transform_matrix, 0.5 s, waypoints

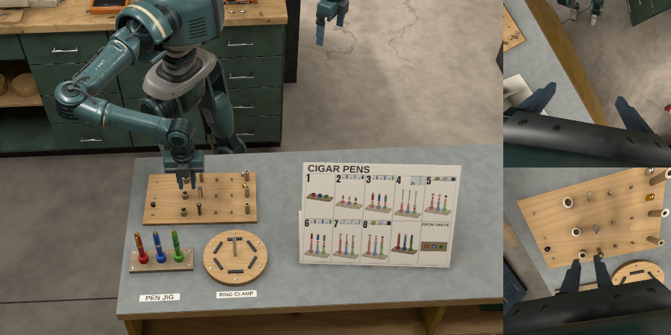R 357 -423 123, 1 -1 -100, 80 60 0, 25. L 479 149 375, 0 0 -100, 0 100 0, 110. Base. Camera 1190 -1234 1441, -40 54 -74, 81 58 -1
right matrix: -0.598 0.801 0.006 0.357 0.801 0.598 -0.015 -0.423 -0.015 -0.005 -1.000 0.123; gripper: 0.025
left matrix: -1.000 -0.001 0.000 0.479 -0.001 1.000 -0.001 0.149 0.000 -0.001 -1.000 0.375; gripper: 0.110
base: 0.000 0.000 0.000

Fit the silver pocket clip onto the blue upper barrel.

right matrix: -0.591 0.806 -0.006 0.354 0.806 0.591 -0.006 -0.368 -0.001 -0.008 -1.000 0.083
